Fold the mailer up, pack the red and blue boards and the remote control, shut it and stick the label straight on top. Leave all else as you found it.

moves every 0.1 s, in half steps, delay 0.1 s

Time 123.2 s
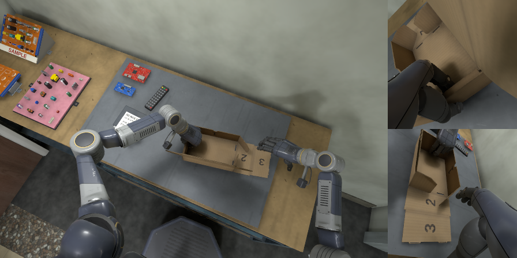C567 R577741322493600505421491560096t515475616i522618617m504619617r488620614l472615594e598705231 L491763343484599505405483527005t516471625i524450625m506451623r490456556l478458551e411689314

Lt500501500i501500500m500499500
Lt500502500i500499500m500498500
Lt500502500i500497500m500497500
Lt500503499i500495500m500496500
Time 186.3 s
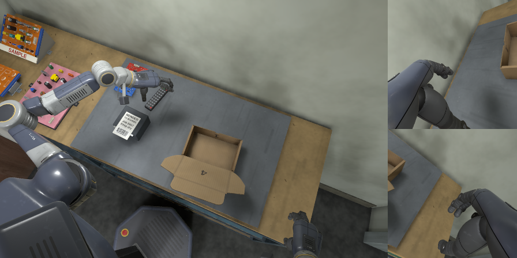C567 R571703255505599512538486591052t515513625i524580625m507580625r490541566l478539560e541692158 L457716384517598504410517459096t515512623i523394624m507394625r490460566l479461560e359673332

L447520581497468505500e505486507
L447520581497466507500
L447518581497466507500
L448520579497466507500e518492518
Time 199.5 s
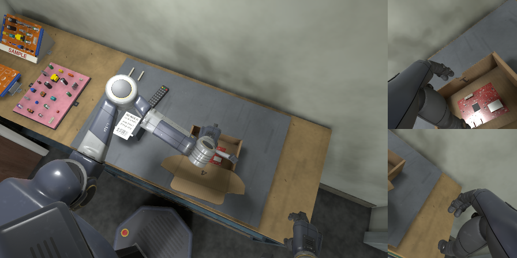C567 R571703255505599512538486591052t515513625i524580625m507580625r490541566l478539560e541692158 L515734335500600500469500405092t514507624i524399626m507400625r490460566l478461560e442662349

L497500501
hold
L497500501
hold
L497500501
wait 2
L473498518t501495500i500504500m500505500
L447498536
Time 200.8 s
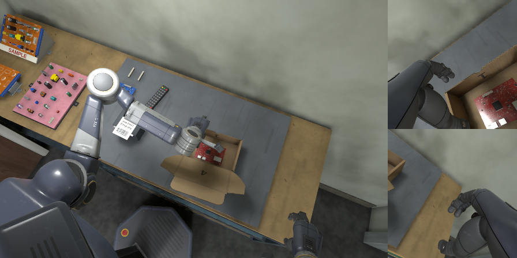C567 R571703255505599513538486591052t515513625i524580625m507580625r490541566l478539560e540692158 L500734347500600500468500405079t515500624i524406626m507407625r490460566l478461560e420659354

L418496560t500496500i500501500m500502500e399486498
L418496560t500488500i500505500m500506499r500500498l501499498e393504492
L418496560500502500500t500498500i500501500m500501500r500501500l501500500e392518485
L418496558t500503500m500499500r500500501
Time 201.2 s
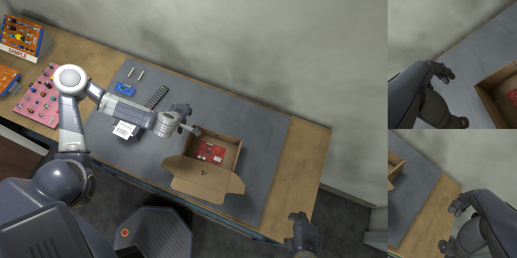C567 R571703255505599513538486591052t515513625i524580625m507580625r490541566l478539560e540692158 L482733361500600500467500406066t515492625i524410626m507411625r490460565l479461559e396659352

L418496560500502500500r500500501l500500501
L418496560e422490464
L418496558e430484462
L420496559500502500500e435488460
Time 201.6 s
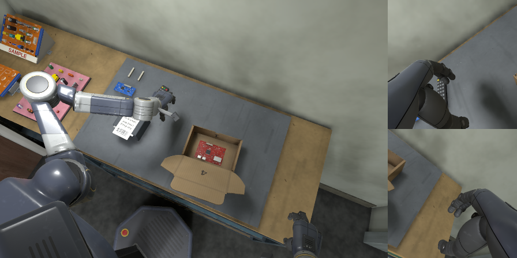C567 R571703255505599512538486591052t515513625i524580625m507580625r490541566l478539560e540692158 L464732374500600500466500406073t515497625i524409626m507409625r490460566l479461560e377657344

L419496561e441492460
L418496560e449494462
L418496558502502501500e458494464
L418496558e467494468
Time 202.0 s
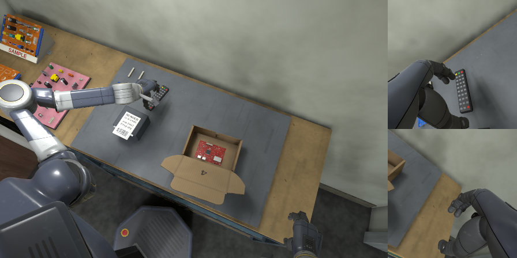C567 R571703255505599512538486591052t515513625i524580625m507580625r490541566l478539560e541692158 L446732388500600500465500406073t515498625i524409626m507409625r490460566l479461560e365655336

L418496558500502500500e476486473
L418496558e478492476
L418496558e478510481
L420496559e480522486
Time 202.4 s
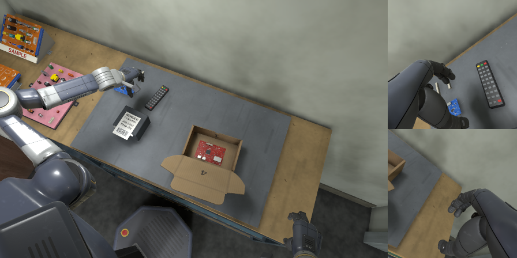C567 R571703255505599512538486591052t515513625i524580625m507580625r490541566l478539560e541692158 L428731401500600500463500407074t515498625i524409626m507409625r490460566l479461560e359655330

L421500557500502500500e483530489
L428510552e490534497
L449534536502502501500
L470556521
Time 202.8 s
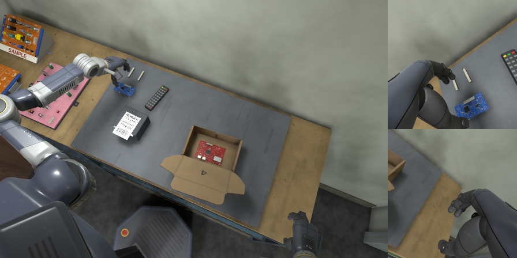C567 R571703255506599512538486591052t515513625i524580625m507580625r490541566l478539560e541692158 L412733414500600500463500407074t515498625i524409626m507409625r490460566l479461560e357662329

L486566506
L497560501
L501534498
L499510497
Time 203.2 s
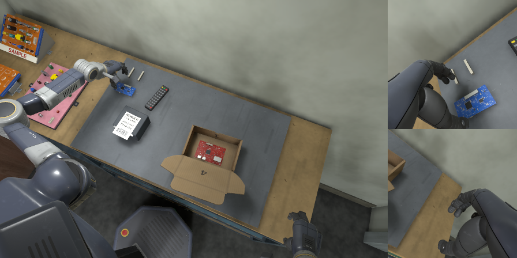C567 R571703255506599512538486591052t515513625i524580625m507580625r490541566l478539560e541692158 L410746416500600500462500407074t515498625i524409626m507409625r490460566l479461560e357671330

hold
hold
hold
hold
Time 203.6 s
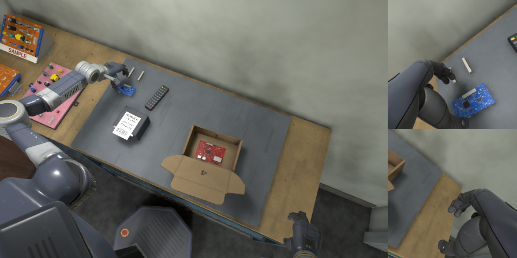C567 R571703255506599512538486591052t515513625i524580625m507580625r490541566l478539560e541692158 L410747416500600500462500407074t515498625i524409626m507409625r490460566l479461560e357671330

L502496496
hold
L500496496
hold
hold
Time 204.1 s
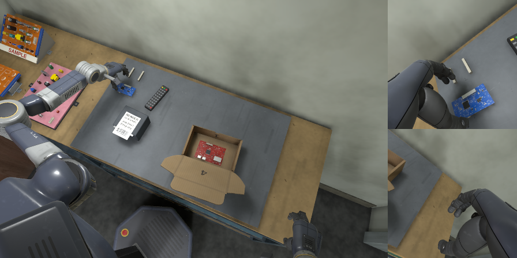C567 R571703255506599512538486591052t515513625i524580625m507580625r490541566l478539560e541692158 L410746415500600500462500407074t515498625i524409626m507409625r490460566l479461560e357670330

hold
L500520500e505506507
L500540500e510518512
L500550500e509528509
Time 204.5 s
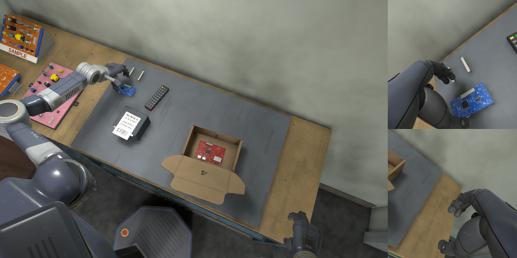C567 R571703255506599512538486591052t515513625i524580625m507580625r490541566l478539560e541692158 L410751416500600500462500407074t515498625i524409626m507409625r490460566l479461560e358672331

L498550499500502500500e508532506
L496544498
L499536497
L501528498
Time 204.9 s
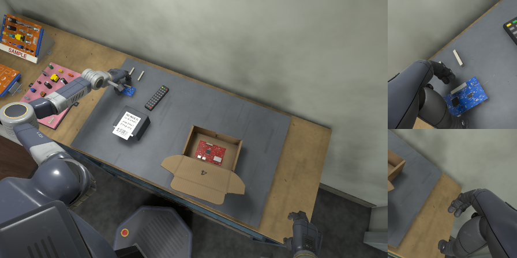C567 R571703255506599512538486591052t515513625i524580625m507580625r490541566l478539560e540692158 L410761416500600500461500408074t515498625i524409626m507409625r490460566l479461560e359678332

L501520498
L498510499
hold
hold
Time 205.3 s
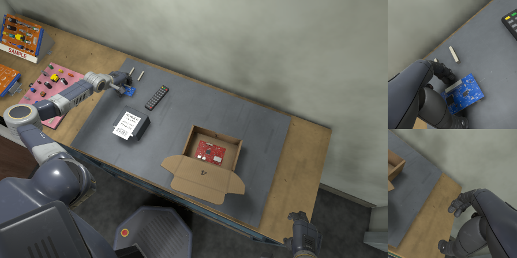C567 R571703255506599512538486591052t515513625i524580625m507580625r490541566l478539560e540692158 L410764416500600500461500408074t515498625i524409626m507409625r490460566l479461560e360681332

hold
Lt500492500i500507500m500508500
Lt500489500i500510500m500512500
Lt500489500i500510500m500512500
Lt500490500i500511500m500512500
Lt500490500i500511500m500510500
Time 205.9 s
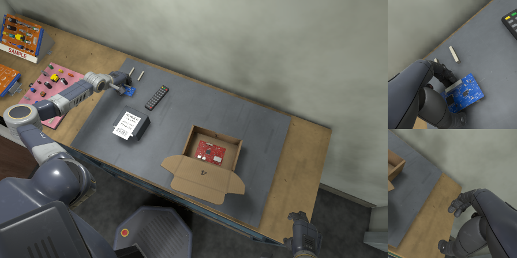C567 R571703255506599512538486591052t515513625i524580625m507580625r490541566l478539560e540692158 L410764416500600500461500408052t515487625i524419626m507421625r490460566l479461560e360681332

Lt500495500i500505500m500502500
Lt500499499i500501499m500501499
Lt500493499i500503499m499504499r500500498l500500499
Lt501488498i499506499m499507498r500500497l501500497
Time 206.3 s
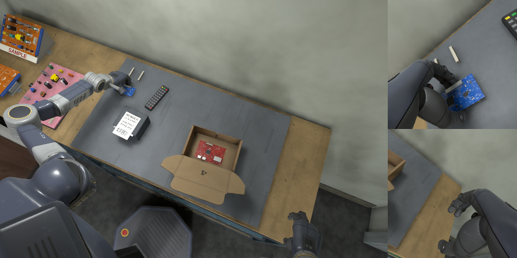C567 R571703255506599512538486591052t515513625i524580625m507580625r490541566l478539560e540692158 L410764416500600500461500408047t515486625i524424625m507424625r490460566l479461560e360681332

Lt501485498i499507499m500508498
Lt501484498i499508499m500508498r500500497l501499497
Lt500489498i500508499m500507499r500500497l501500497
Lt500493499i500507500m500506500
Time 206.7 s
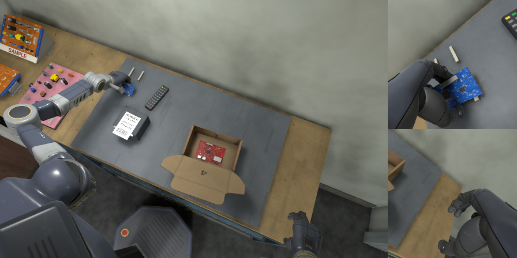C567 R571703255506599512538486591052t515513625i524580625m507580625r490541566l478539560e540692158 L410764416500600500461500408026t516472623i523431624m506432624r490460562l479460556e360681332

Lt500494499r500500497l500500498
Li500502500m500501500l500500498
L501498498t500500501i500498500m500497500
L502498501501502498500t499512502i501489501m500488501r500500502l500500502
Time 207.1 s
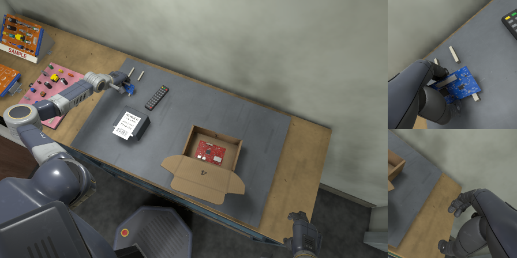C567 R571703255506599512538486591052t515513625i524580625m507580625r490541566l478539560e540692158 L410764416500600500461500408015t516466622i523436624m506437624r490460559l479460553e360681332

L502500501503504499500t499524502i501479501m500479502r500500506l500499504
L502500501503504499500t499526501i500478500m500479501r500499505l500500505
L502500501502504501500i500486500
L501498503500504500500i500494500r500500502l500501503
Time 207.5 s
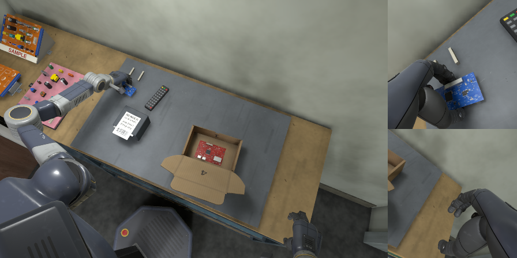C567 R571703255506599512538486591052t515513625i524580625m507580625r490541566l478539560e540692158 L411764416501600501459501409054t515487624i524418626m506418625r490460564l479460557e360682332

L504500502501504498500m500498500
L504500502503504499500
L502500501503504499500
L502500501501504498500
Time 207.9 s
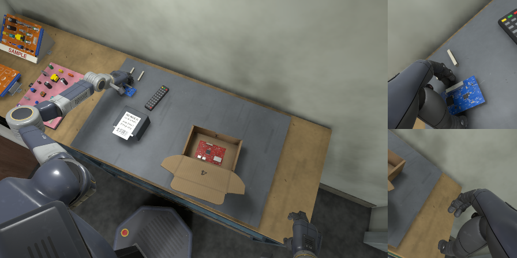C567 R571703255506599512538486591052t515513625i524580625m507580625r490541566l478539560e540692158 L411764417501600502456502410068t515495624i524412625m506412625r490460566l479461560e360684332

L502500501501504498500
L502498501502504501500
L502498501502504501500
hold
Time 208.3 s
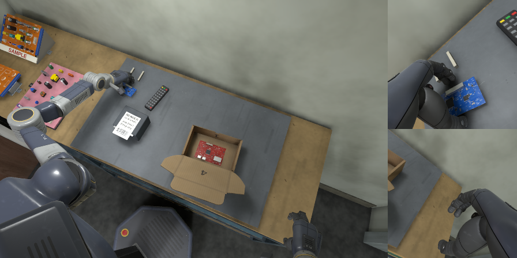C567 R571703255506599512538486591052t515513625i524580625m507580625r490541566l478539560e540692158 L412765418501600503453503412068t515495624i524412625m506412625r490460566l479461560e361685332

hold
hold
L496500494500502500500t500490500i500508500m500508500
L495500491498504499500t500486500i500512500m500512500
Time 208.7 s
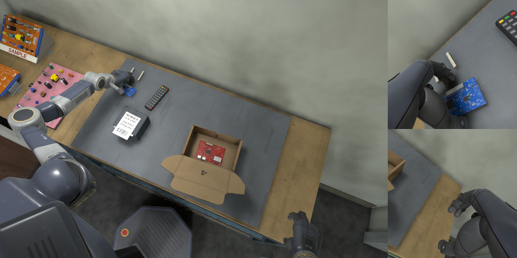C567 R571703255506599512538486591052t515513625i524580625m507580625r490541566l478539560e540692158 L412765418501600503452503412066t515494624i524413626m506413625r490460566l479461560e361686332

L494498488497506501500i500511500m500512500
L495500491499506502500t501497500i500501500m500501500
L496498494t501495500i500502500m500502500r500500499l500500499
Lt501490499i499504499m500504499r500500497l501500497
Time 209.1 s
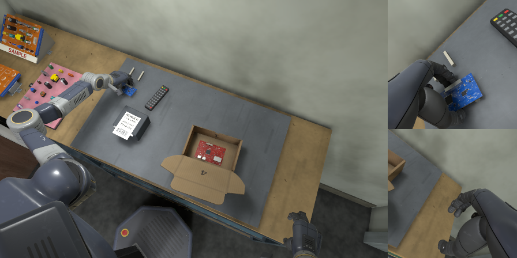C567 R571703255506599512538486591052t515513625i524580625m507580625r490541566l478539560e540692158 L411765416501600502449502414047t515483624i524421626m506421625r490460566l478461560e360686331

Lt501488498i499507499m500507498
Lt500488498i499507499m500507498r500500497l501499497
Lt500492498i500506499m500506499r500500497l501499497
Lt500495500i500505500
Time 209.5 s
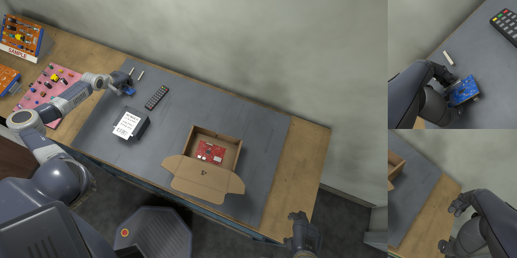C567 R571703255506599512538486591052t515513625i524580625m507580625r490541566l478539560e540692158 L411765416501600502449502414027t516471622i523429624m506429624r491460562l479460556e360686330

Lt500500501i500501500m500501501r500500497l500500498
Lt500504502i500499501m500499501r499500497l500500498
Lt500506501i500498500m500498501r499499498
Lt500506501i500498501m500498501r499498500l500499500
